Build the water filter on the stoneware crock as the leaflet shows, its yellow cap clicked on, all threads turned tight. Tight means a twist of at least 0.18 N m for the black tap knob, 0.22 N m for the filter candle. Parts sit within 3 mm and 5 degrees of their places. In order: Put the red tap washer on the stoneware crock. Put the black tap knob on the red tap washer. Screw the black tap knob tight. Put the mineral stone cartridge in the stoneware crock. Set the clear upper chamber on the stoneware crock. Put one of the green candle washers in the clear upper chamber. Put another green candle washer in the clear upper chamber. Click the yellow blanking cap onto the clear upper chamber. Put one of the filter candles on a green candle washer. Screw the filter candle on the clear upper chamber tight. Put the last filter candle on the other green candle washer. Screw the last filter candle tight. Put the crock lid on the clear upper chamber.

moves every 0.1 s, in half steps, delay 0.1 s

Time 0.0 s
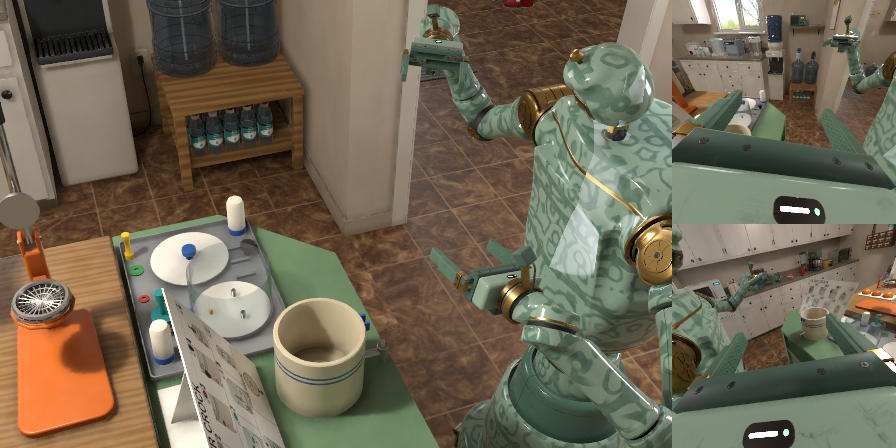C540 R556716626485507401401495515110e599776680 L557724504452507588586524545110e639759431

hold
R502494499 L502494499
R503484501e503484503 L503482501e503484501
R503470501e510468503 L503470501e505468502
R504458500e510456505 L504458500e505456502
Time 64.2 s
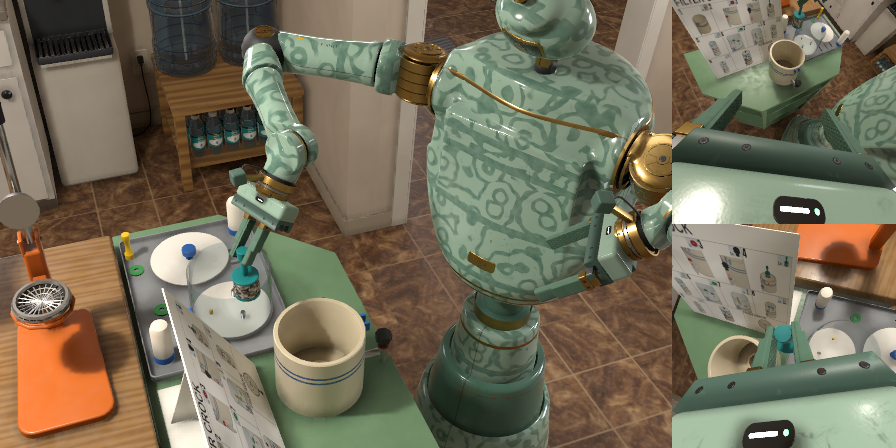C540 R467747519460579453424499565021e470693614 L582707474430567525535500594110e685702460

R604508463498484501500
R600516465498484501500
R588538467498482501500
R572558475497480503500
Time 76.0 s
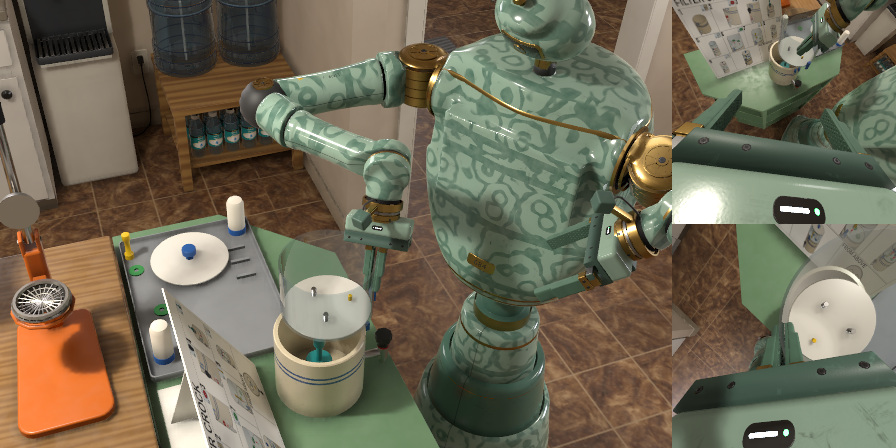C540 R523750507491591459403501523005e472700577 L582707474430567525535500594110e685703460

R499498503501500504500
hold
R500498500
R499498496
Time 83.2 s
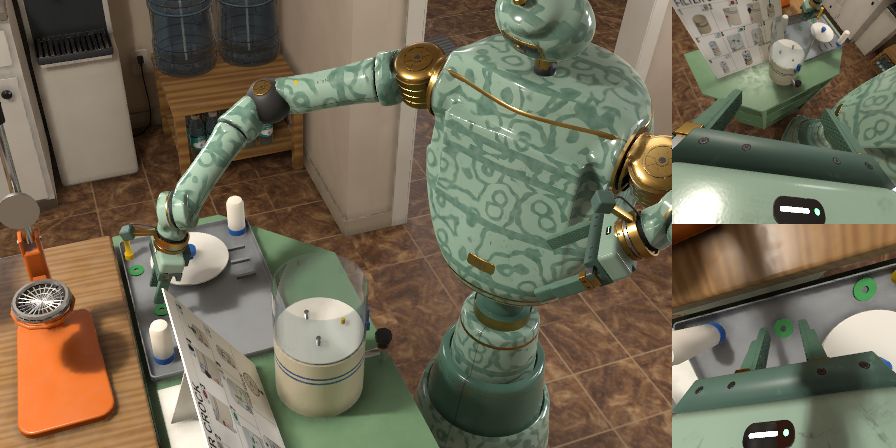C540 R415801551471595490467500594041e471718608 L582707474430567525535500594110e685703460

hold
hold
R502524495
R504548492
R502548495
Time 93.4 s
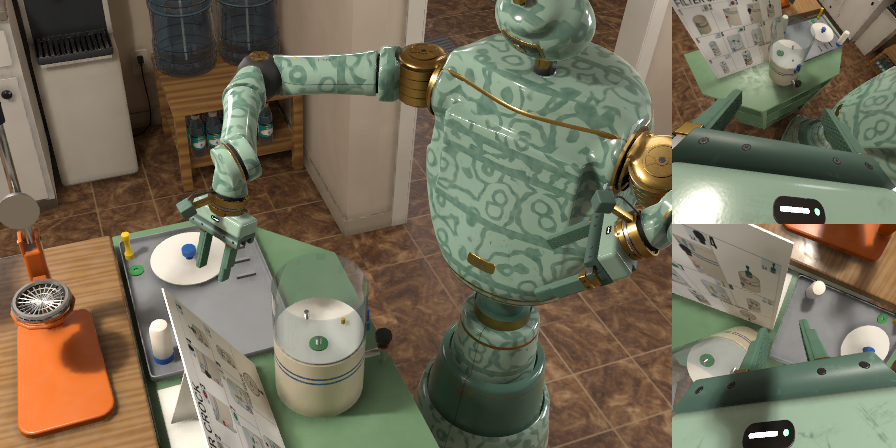C540 R450752517477595478420494560042e468700602 L582707474430567525535500594110e685703460

R415548547496518506500
R420550556496520506500
R429550561496520506500
R435552567496518506500
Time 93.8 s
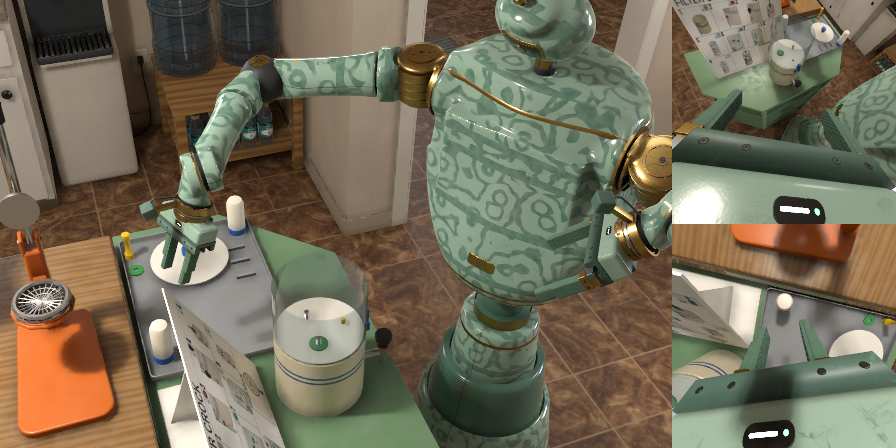C540 R431764527471594480430494571042e469705607 L582707474430567525535500594110e685703460

R442552573493518505500
R448552577493520505500
R454554581496518506500
R456554583496518506500
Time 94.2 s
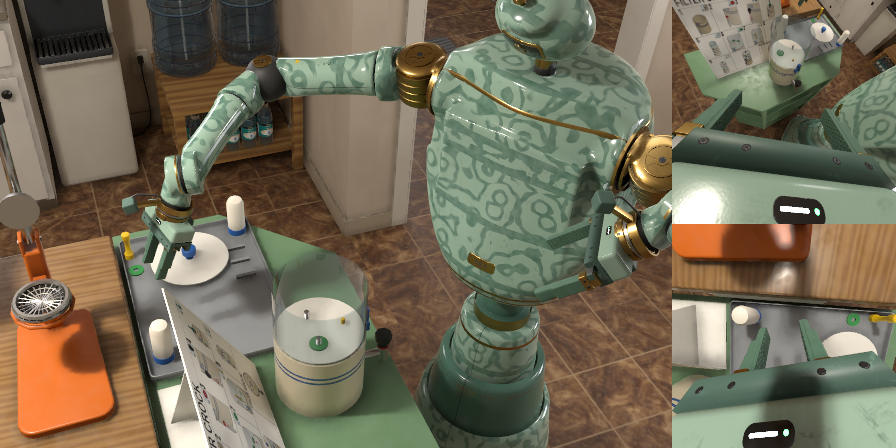C540 R417776543465592481441495581042e471709615 L582707474430567526535500594110e685703460

R456552583493518505500
R456552583493518505500
R458552582493518505500
R458552582493518505500e504510511
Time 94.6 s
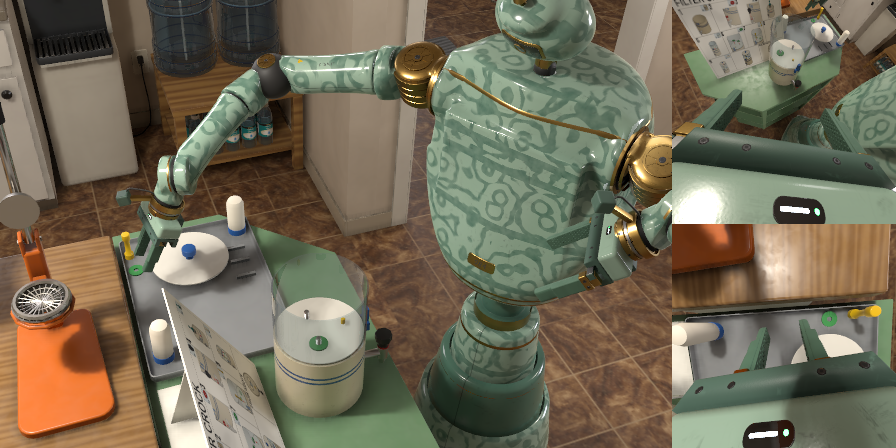C540 R407788561460590482453497588042e473712622 L582707474430567526535500594110e685703460

R459550578496516506500
R464540563496512506500
R476528545497510503500
R489514523
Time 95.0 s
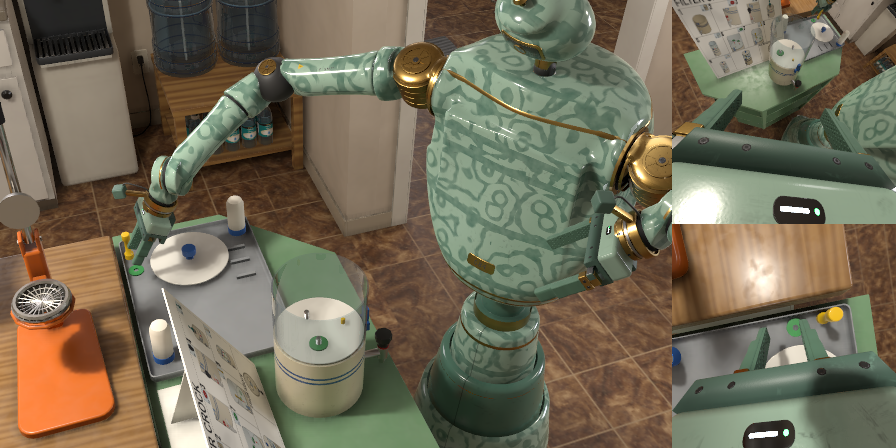C540 R398799577455588483464499593042e474715624 L582707474430567525535500594110e685703460

R496502508
hold
hold
R499524496498500501500
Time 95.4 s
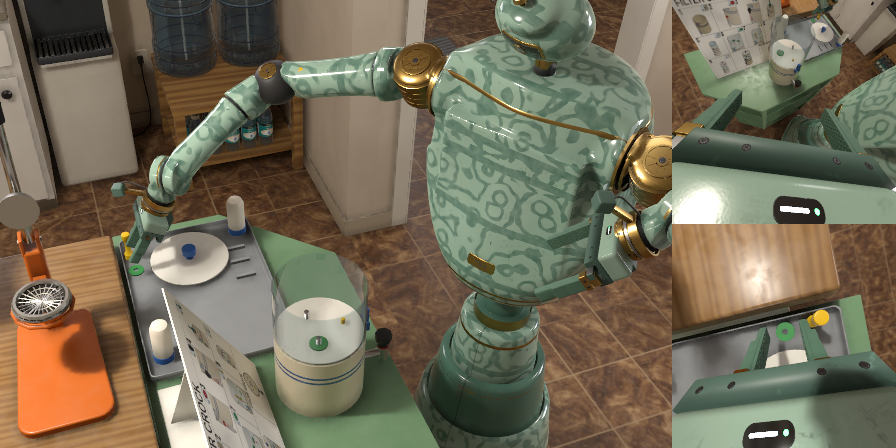C540 R396801580454587484467500594042e474716623 L582707474430567525535500594110e685703460

R497546493
R497546493
R499532496
R500520500
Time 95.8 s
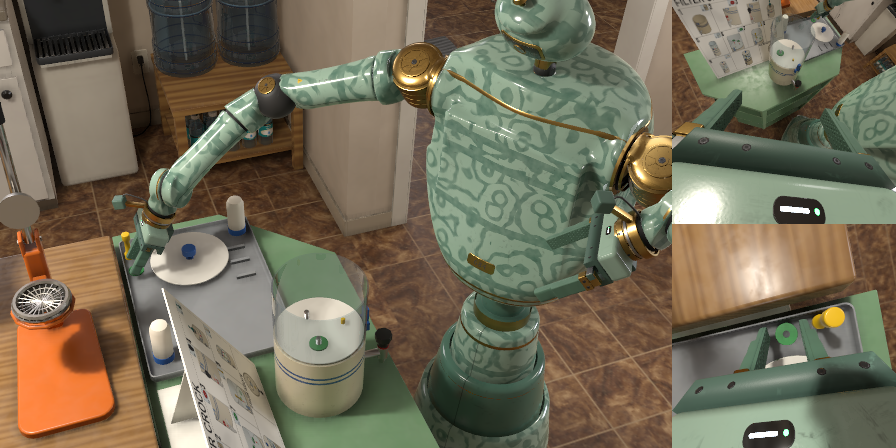C540 R396809579454587483467501594042e474721618 L582707474430567525535500594110e685703460

R501514502
hold
R500502500
R501500502
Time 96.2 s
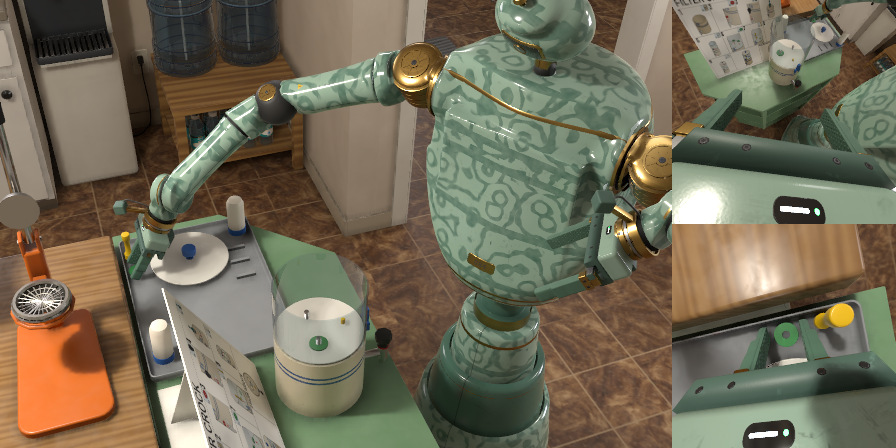C540 R396812579454587483467501594042e474724616 L582707474430567525535500594110e685703460

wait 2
R501500502500500500460
R501500502500500500460
R500500500502500499460
R500500500502500499490
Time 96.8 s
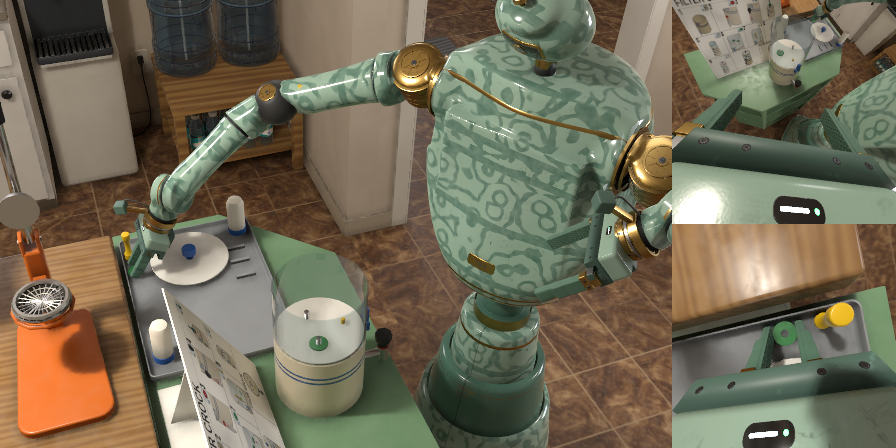C540 R396812579454587483467501594030e475724616 L582707474430567525535500594110e685703460

R500500500500500500490
R500500500500500500490
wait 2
R500476500
R504452499500502500500
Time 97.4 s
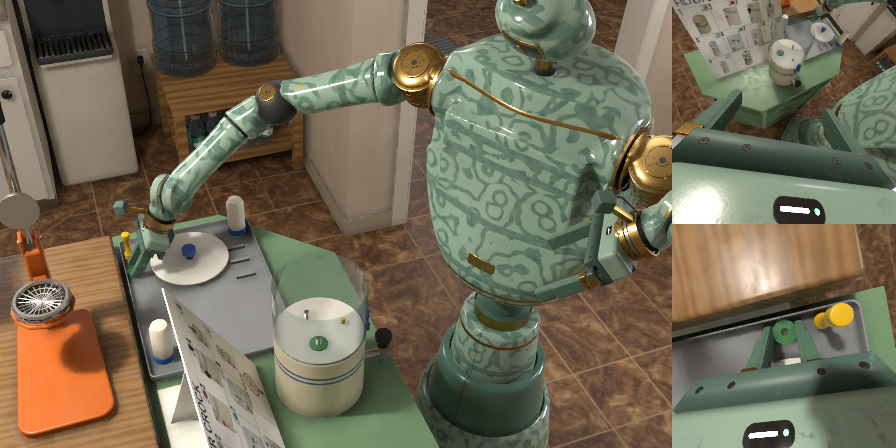C540 R396812579454587484467500594030e474724616 L582707474430567525535500594110e685703460

R519434489499510496500
R538424475498516494500
R554428461498518494500
R567440451500520494500
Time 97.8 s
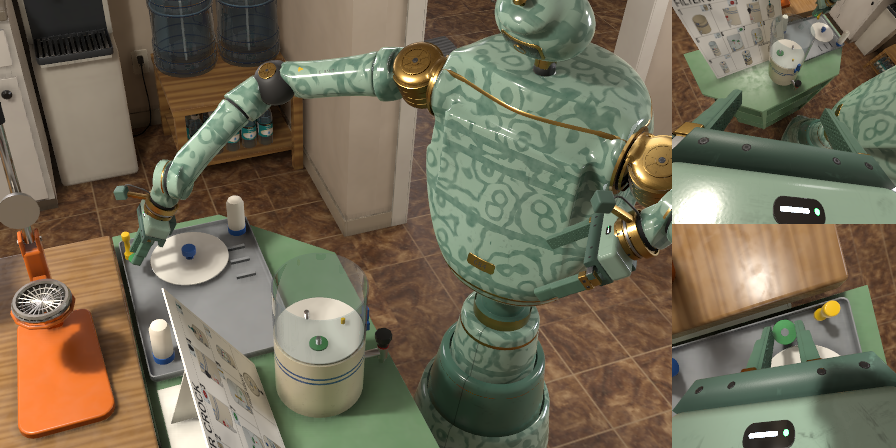C540 R400799576455588486473501596030e474715624 L582707474430567526535500594110e685703460

R572446447500520496500
R573448445500520496500
R575450444500520496500e495484491
R577448443500520496500e491484482
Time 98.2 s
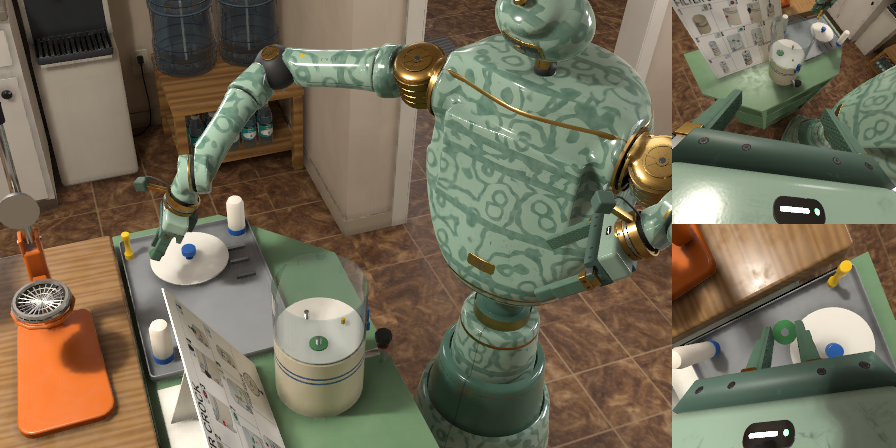C540 R415786566456589493488502599030e474710628 L582707474430567526535500594110e685703460

R578448445500520496500
R578450445500518496500
R575450444500518496500
R575450444500520496500
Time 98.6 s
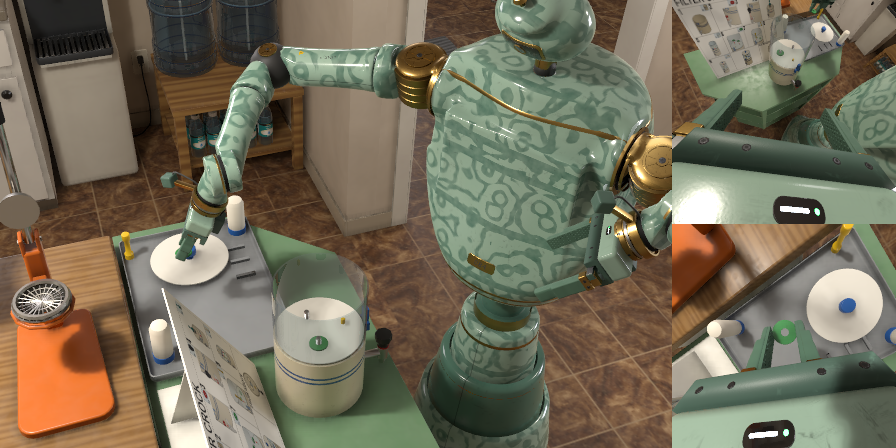C540 R432774554457590499502502600030e472707623 L582707474430567526535500594110e685703460

R577448443501520497500
R577448443503520497500
R577448443503520497500
R577448443501520497500e491464420
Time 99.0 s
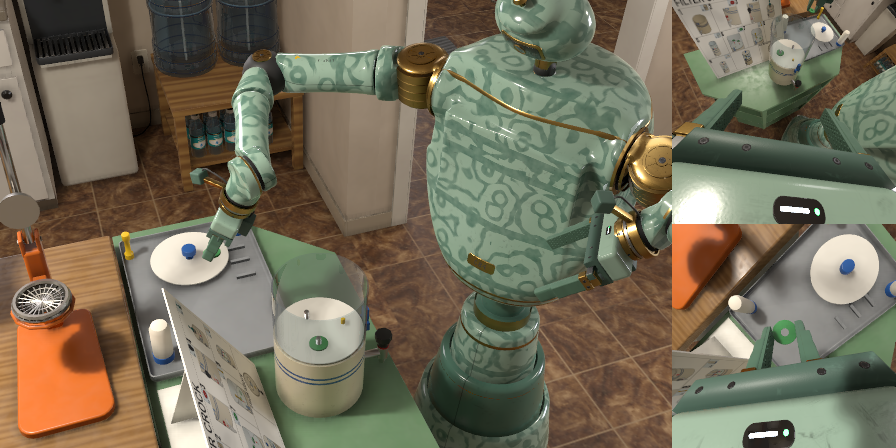C540 R448763542459591506517501599030e469705612 L582707474430567525535500594110e685703460

R578448445502518499500
R578446445502518499500
R578446445502520499500
R578446445502520499500
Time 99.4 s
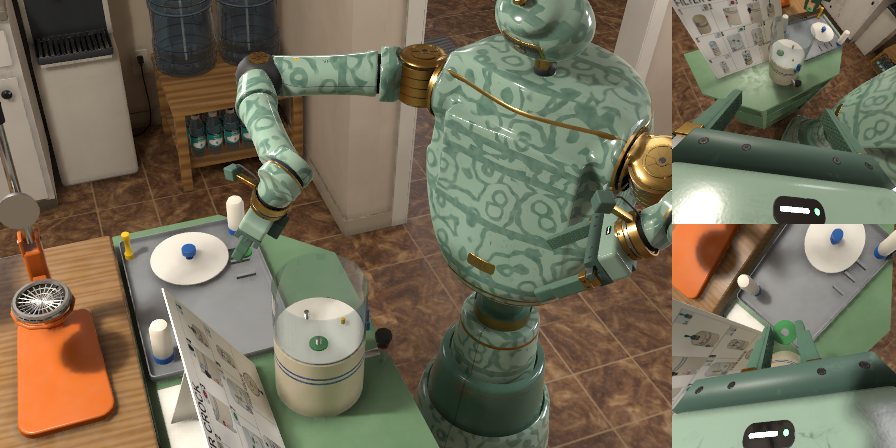C540 R465751531460591512531501595030e468696594 L582707474430567525535500594110e685703460

R577446443502520499500
R578448445502520499500
R580460444500522500500
R580480444501526502500
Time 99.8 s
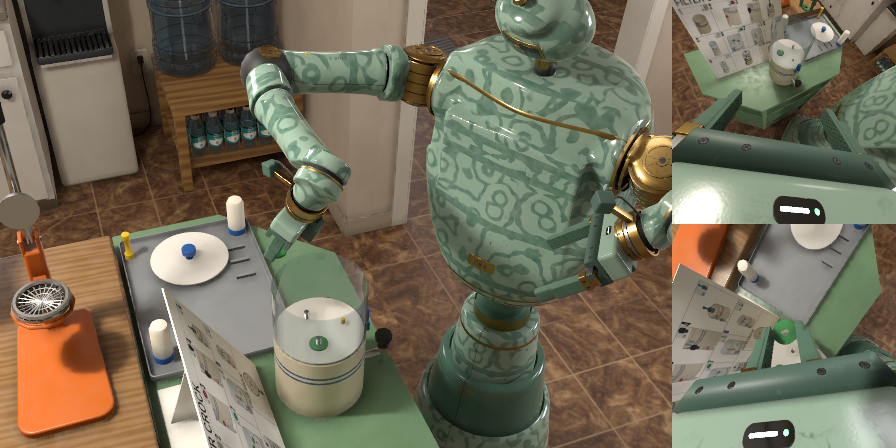C540 R482740519462590520545499589030e474682574 L582707474430567525535500594110e685703459

R567524456501528504500
R548566469502528506500
R524592485501526504500
R507600497501520504500e506570470
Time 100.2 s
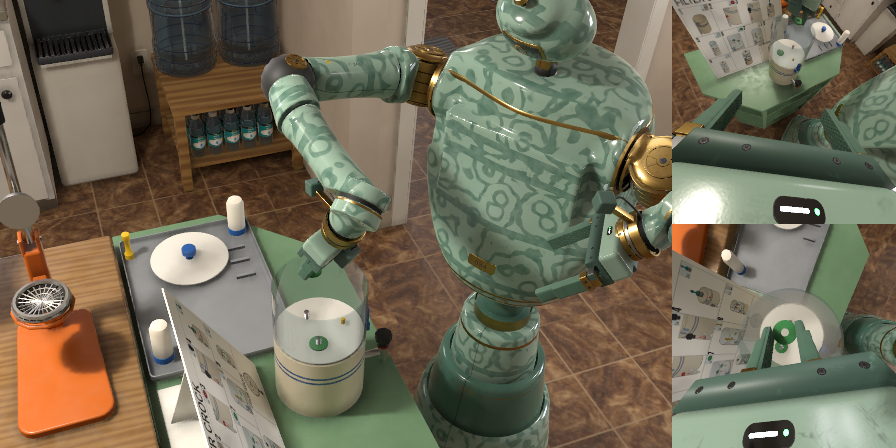C540 R497744509464588530563499577030e485678556 L582707474430567525535500594110e685703459

R501584504501514502500
R500560504499510503500
R501530502
R501508502
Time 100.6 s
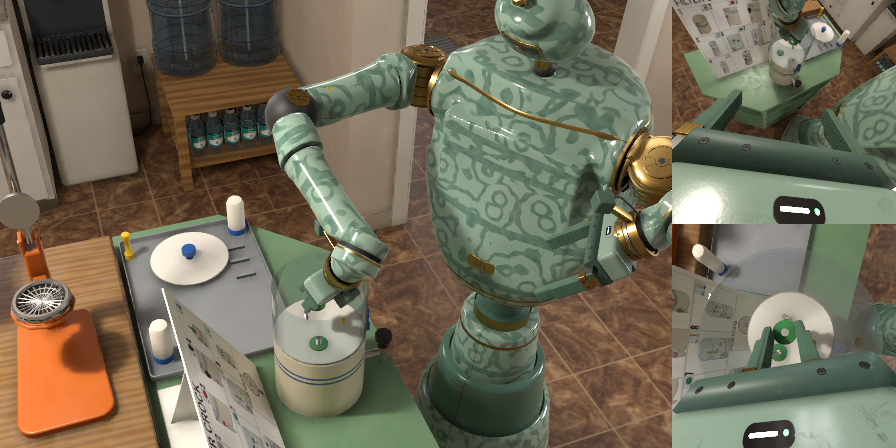C540 R498762509467587535573500569030e486691551 L582707474430567525535500594110e685703459

hold
hold
R487512516502500499500
R475522529
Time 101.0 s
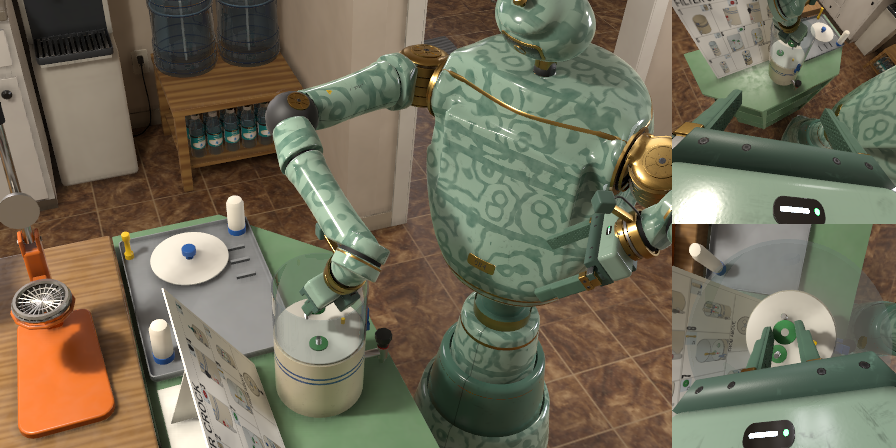C540 R498763509466587535573501568030e486691551 L582707474430567526535500594110e685703459

R478524526
R487522516
R496512506
hold
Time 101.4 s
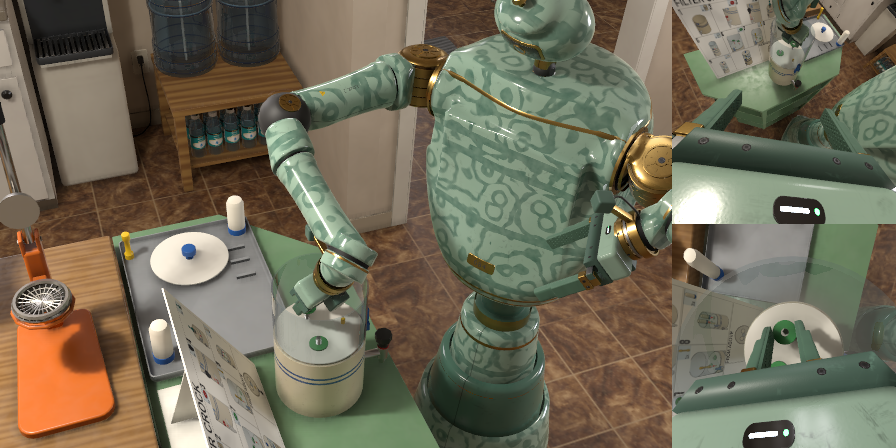C540 R493768514467587536573500568030e482695556 L582707474430567525535500594110e685703459

hold
hold
R500500500
R500504500
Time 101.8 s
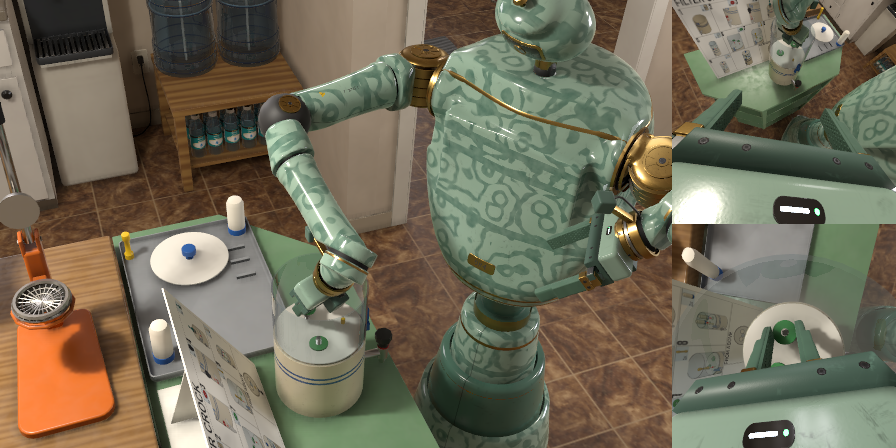C540 R493769514467587536573500568030e482695556 L582707474430567525535500594110e685703459

R500508500
R500510500
R501510502
R501510502
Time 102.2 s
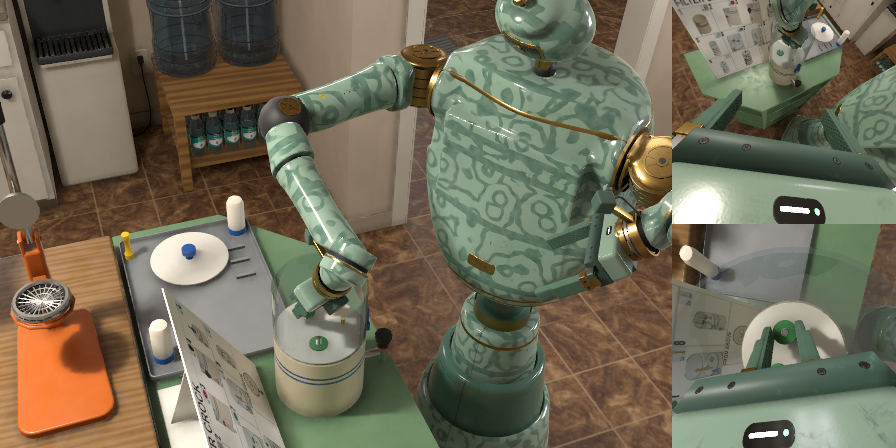C540 R493770513467587536573500568030e482696555 L582707474430567526535500594110e685703459

R498510501
R500510500
R500510500
R501510502
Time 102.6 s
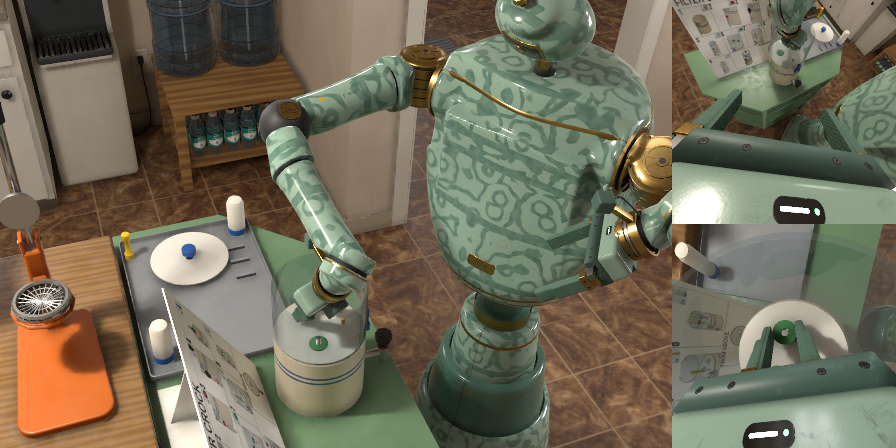C540 R493773513467587536573500568030e482698555 L582707474430567525535500594110e685703459

R501508502
R501508502
R500500500
hold
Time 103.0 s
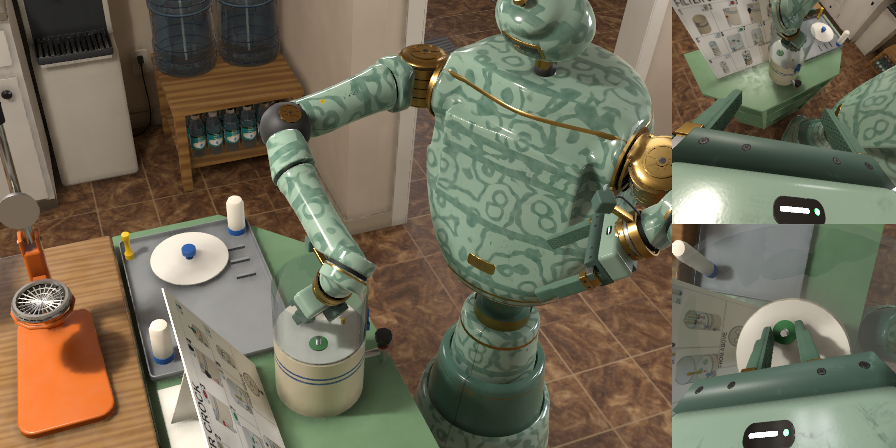C540 R493774514467587536573500568030e483699555 L582707474430567525535500594110e685703459

hold
hold
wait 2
R501500502500500500512
hold
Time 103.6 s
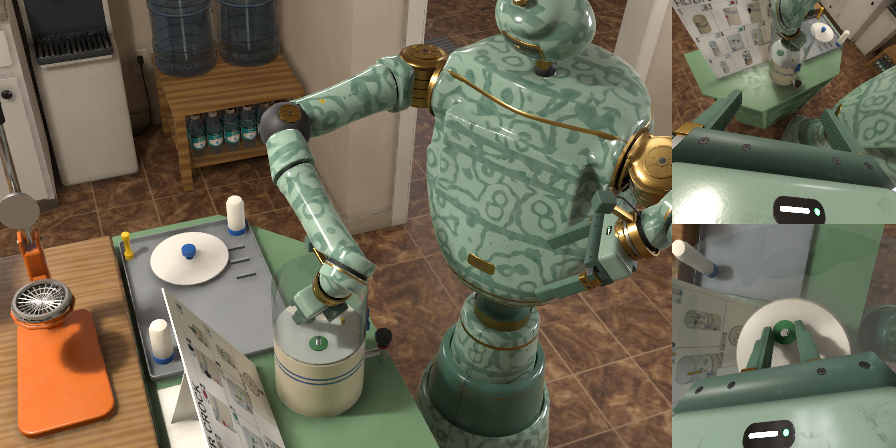C540 R493774513467587536573500568030e483699555 L582707474430567525535500594110e685703459

hold
R500498500
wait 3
R504478499499500498500
R505452496499498498500
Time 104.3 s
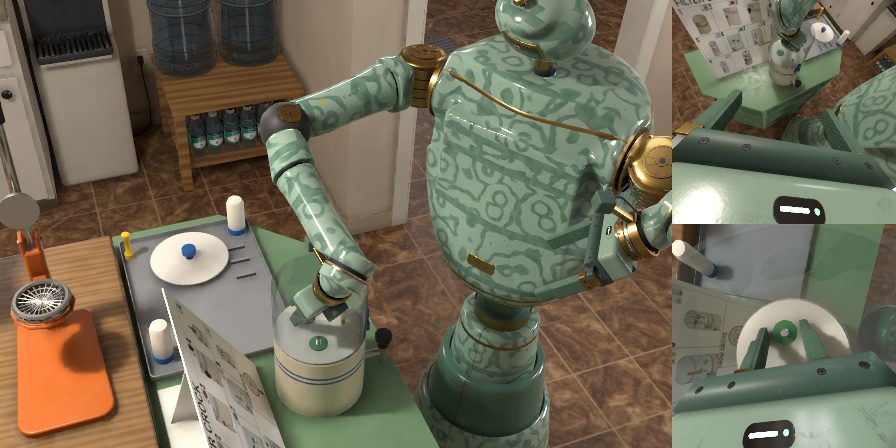C540 R493774513467587536573500568042e483699555 L582707474430567526535500594110e685703459

R504424494497488499500
R500406496497476499500
R496398500497468499500
R489398504496464500500
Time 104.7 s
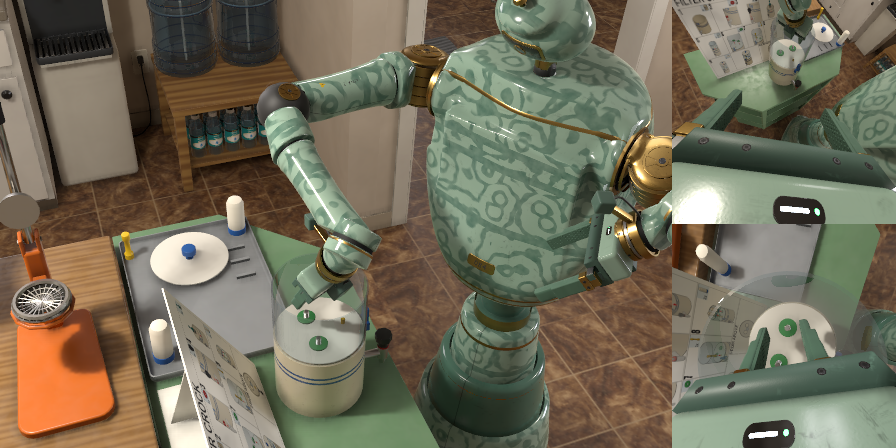C540 R494759512464588531566501575042e482688558 L582707474430567526535500594110e685703459

R468416523496458500500
R446438544498454501500e457498591
R428468559500456504500
R418494567500460506500
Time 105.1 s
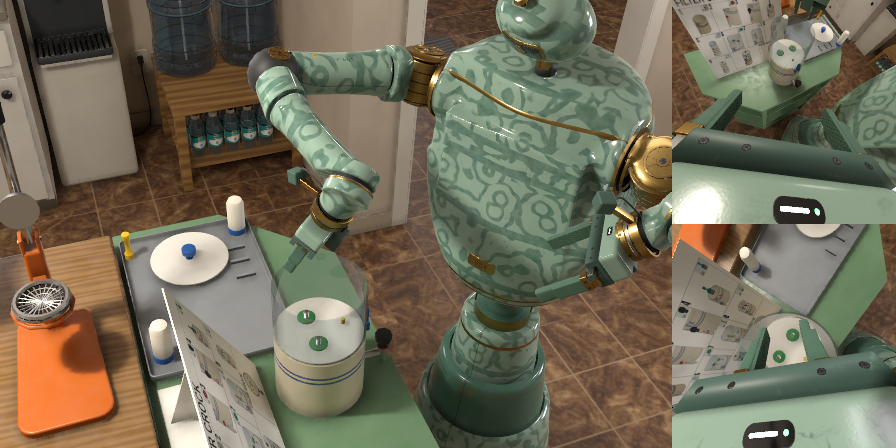C540 R487740517457589515539503592042e475681572 L582707474430566526535500594110e685703460

R419508569501464508500
R420512571501466508500
R422512570502466510500
R422510570502466512500
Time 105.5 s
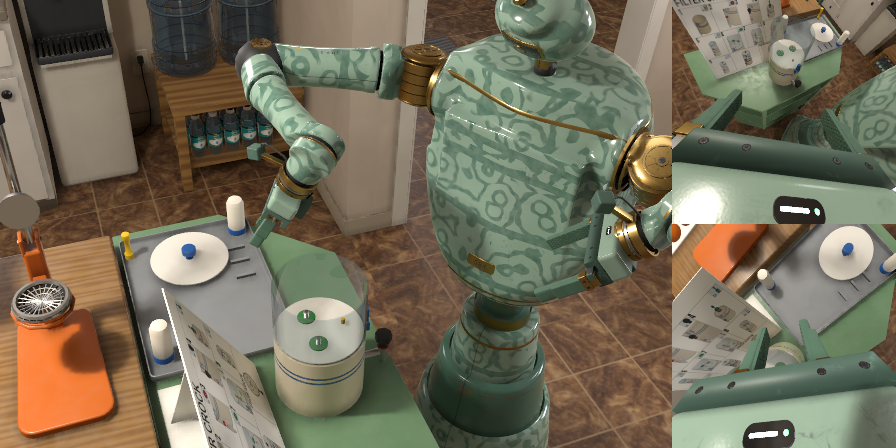C540 R469740531451587500510505599042e468691599 L582707474430567526535500594110e685703460

R420510571502468512500
R420510571502468512500
R421510568503466514500
R425508567504468516500
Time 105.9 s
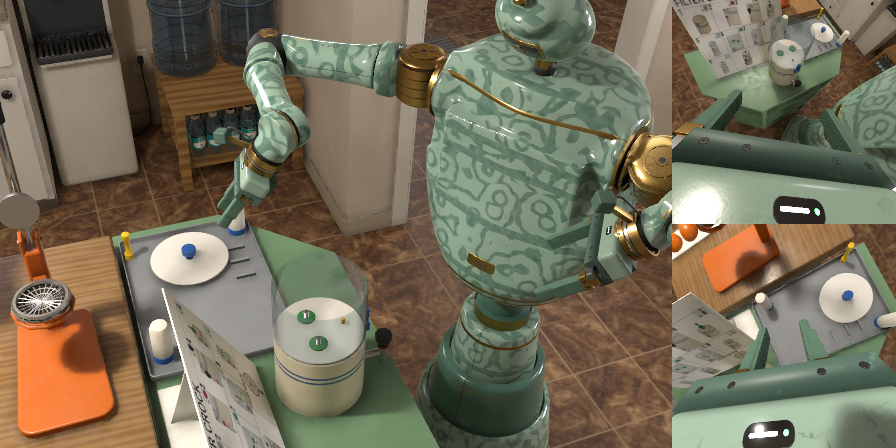C540 R451743546445582488485504599042e472699625 L582707474430567526535500594110e685703460

R439506555503474514500
R456504538502482510500
R477502519500490504500
hold
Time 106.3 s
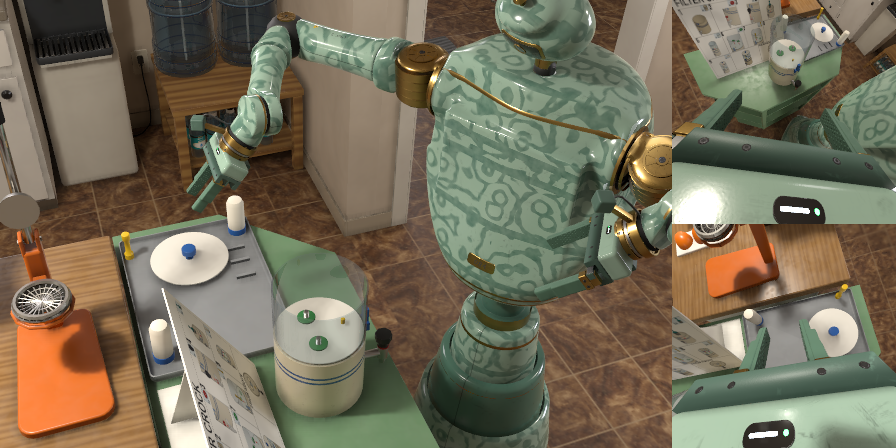C540 R438744558440577478465499594042e480699642 L582707474430567525535500594110e685703460

hold
hold
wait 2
R500504500 L500504500
R500516500e499518498 L500516500e497518497
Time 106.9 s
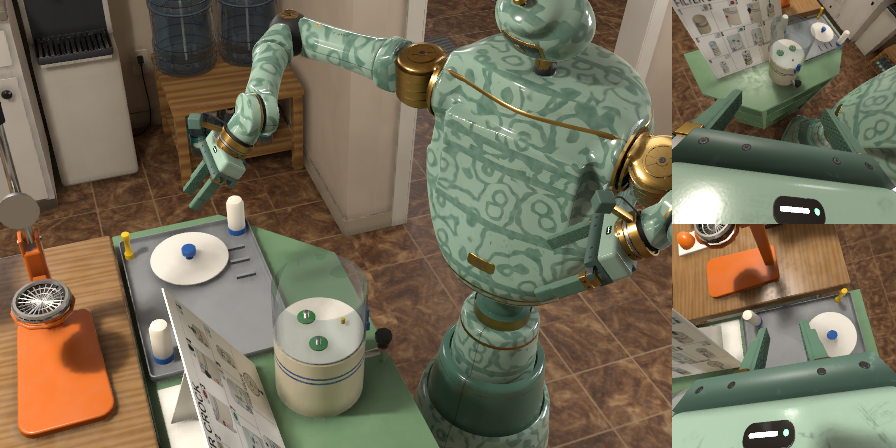C540 R437744559440577477464500593042e481698643 L582707474430567525535500594110e685703460

R500532500e497536497 L500530500e496536495
R499544498e497546497 L499542498e496546495
R499552498e497546497 L499552498e502544499
R500554500e497544497 L500556500e505542502
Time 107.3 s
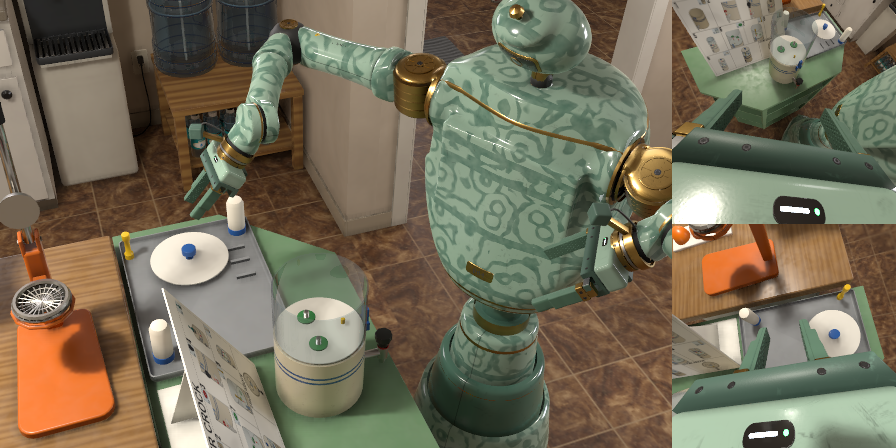C540 R437751558440577477464500593042e481705643 L582713473430567525534500594110e685710459

R501546502e497540499 L501548502e504538500
R501542502e497538499 L501542502e502536499
R500538500e497536499 L501538502e501534497
R500536500e497534499 L501536502e501532497
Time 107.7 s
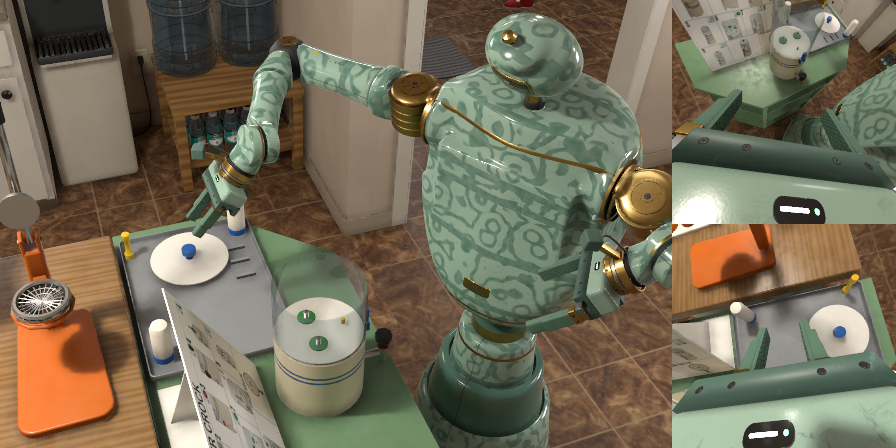C540 R437762558440577477464500593042e480714643 L582725473430567525534501594110e686719459

R501532502e497532499 L503532501e501530497
R501524502e500528500 L503526501e498532494
R503512501e500516500 L501512502e495526491
R502502499e500502500 L501502502e495510493
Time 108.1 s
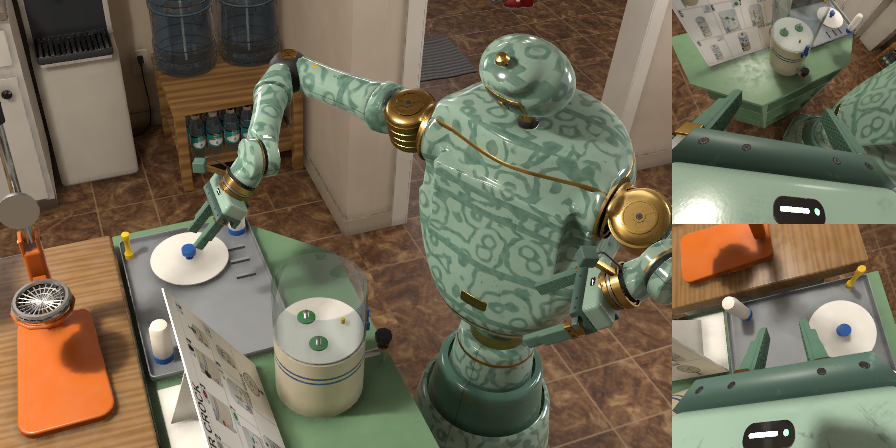C540 R437769558440577477464500593042e480721643 L582732474430567525534500594110e686726459

Re499494498
R501500502
hold
hold
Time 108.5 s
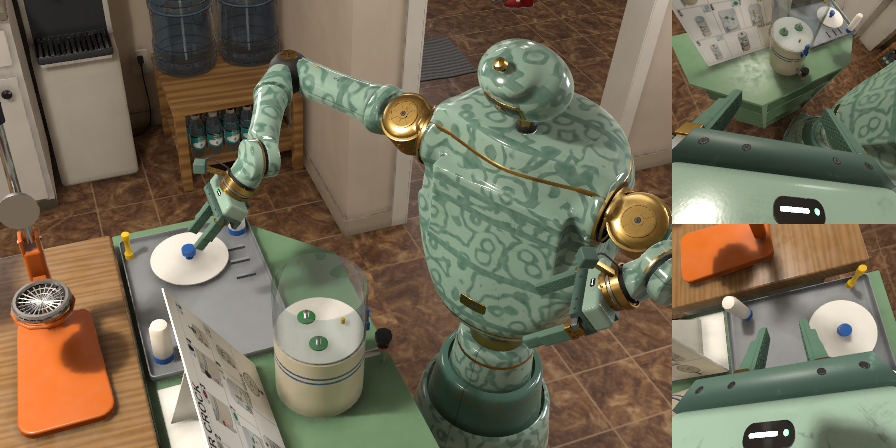C540 R437770559440577477464500593042e480721643 L582732474430566525534500594110e686726459

R485506510500504496500
R465514526500510489497
R445524542500514483500
R429532555500518478500
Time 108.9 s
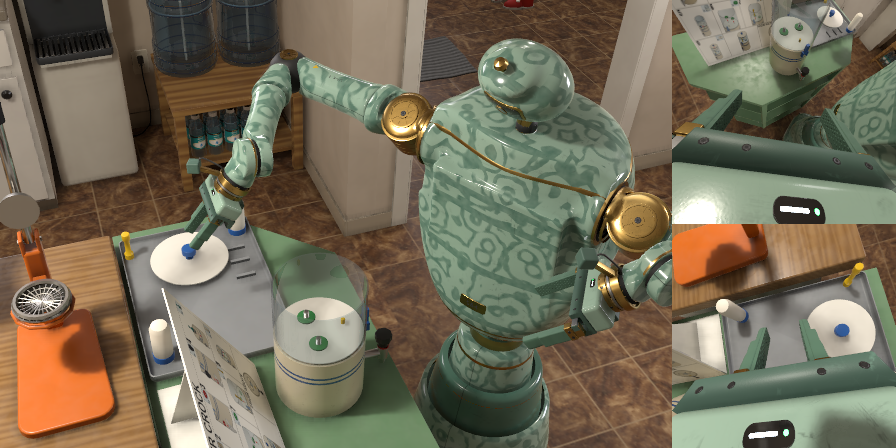C540 R433771561443579479467501595039e480721643 L582732474430566525534500594110e686726459

R422534559502522476500
R421532557502522476497
R422532559502522478500
R420532560505524479500
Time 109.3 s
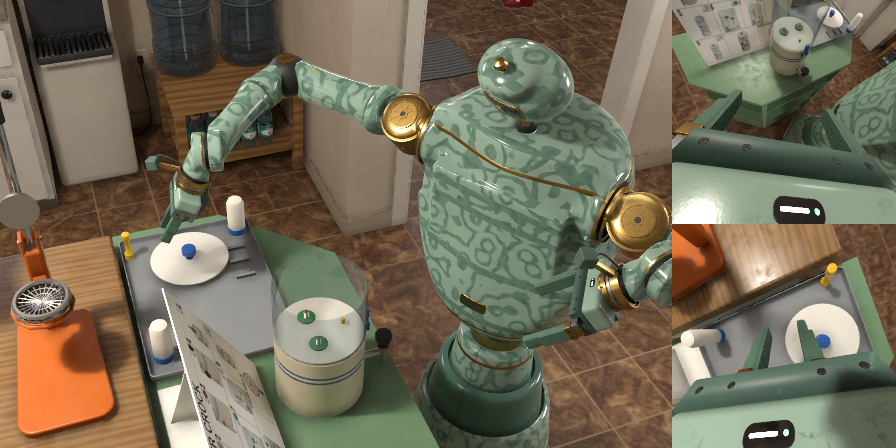C540 R416779573456589488483505598036e479723641 L582732474430566525534500594110e686726459

R420532560505526479500
R423532557506524481500
R435528550507520485500
R454520537507516489497
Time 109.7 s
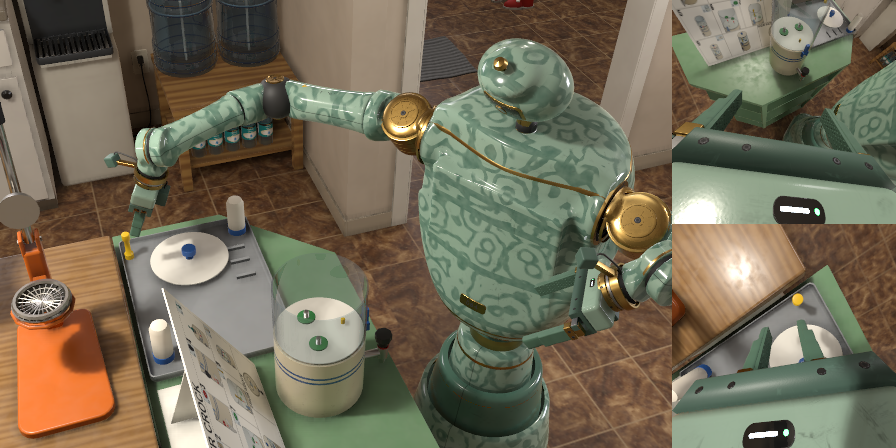C540 R398786586470595498502503600036e473731630 L582732474430567525534500594110e686726459

R474510521504510494500
hold
hold
hold
